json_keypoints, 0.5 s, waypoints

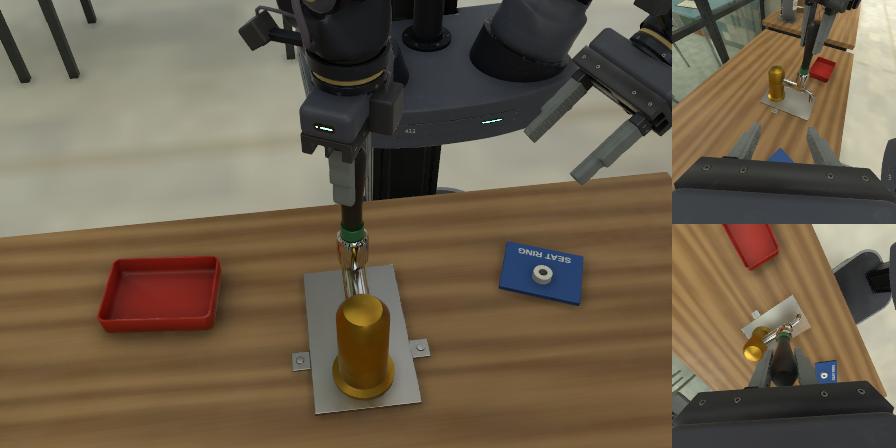R 519 -233 231, 0 0 -100, -86 51 0, 30. L 506 -9 220, 22 -74 -64, -96 -28 0, 66. Camera 973 -305 658, -68 8 -73, 16 99 -4
{"right": {"points": [519.6, -233.1, 351.1, 540.7, -245.6, 231.1, 498.1, -220.3, 231.2]}, "left": {"points": [479.8, 79.1, 297.3, 464.5, -21.3, 220.3, 546.7, 2.7, 220.3]}}

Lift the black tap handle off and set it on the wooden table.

{"right": {"points": [518.3, -233.1, 355.0, 536.8, -226.4, 235.0, 499.5, -239.6, 235.0]}, "left": {"points": [479.0, 78.9, 297.8, 463.7, -21.5, 220.8, 545.9, 2.5, 220.8]}}
